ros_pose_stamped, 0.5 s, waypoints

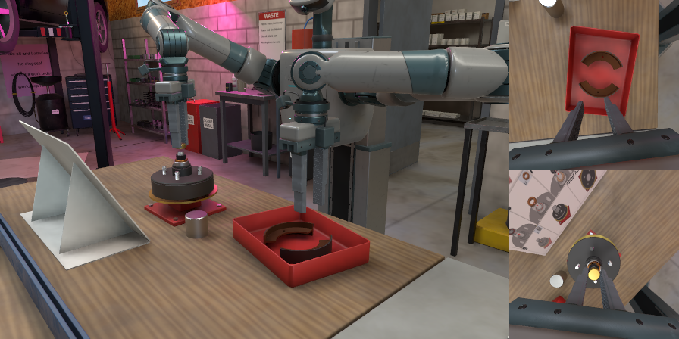R 548 -43 198, 0 0 -100, -83 -56 0, 27. L 490 399 137, 0 0 -100, -99 -10 0, 47. Camera 1043 963 437, -57 -77 -28, -80 60 -2
right_pose: {position: {x: 0.5485, y: -0.0429, z: 0.1976}, orientation: {x: 0.882, y: -0.471, z: 0.000, w: 0.002}}
right_gripper: {position: 0.0267}
left_pose: {position: {x: 0.4896, y: 0.3992, z: 0.1369}, orientation: {x: 0.742, y: -0.670, z: 0.000, w: 0.001}}
left_gripper: {position: 0.0474}

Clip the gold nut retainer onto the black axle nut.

right_pose: {position: {x: 0.5488, y: -0.0427, z: 0.1809}, orientation: {x: 0.882, y: -0.470, z: 0.000, w: 0.001}}
right_gripper: {position: 0.0168}
left_pose: {position: {x: 0.4897, y: 0.3997, z: 0.1366}, orientation: {x: 0.743, y: -0.670, z: 0.000, w: 0.001}}
